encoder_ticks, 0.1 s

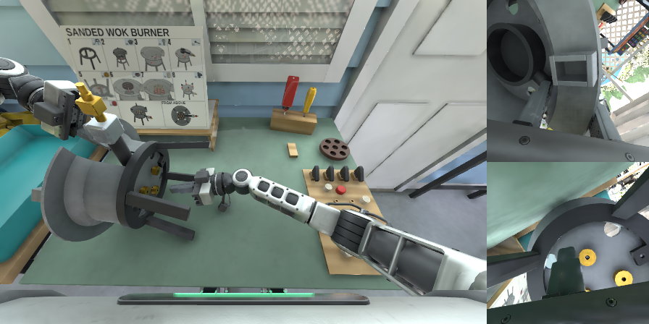R joints 31 7 -67 77 115 -33 108, 353 207 60, -4 99 -13, -96 0 27, 0. L joints 91 72 -99 82 152 -94 19, 386 297 245, -28 -84 -47, 34 -55 76, 44. Torso joints 418. Base. Head 0 52. Camera 115 0 496, 62 0 -79, 0 -100 0
2396,2127,1290,2921,3355,1676,3276,0,3086,2869,919,2984,3781,982,2262,44,418,0,0,2048,2048,2640

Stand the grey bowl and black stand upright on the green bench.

2442,2138,1237,2943,3258,1732,3179,0,3080,2870,919,2984,3791,986,2256,34,419,0,0,2048,2050,2639
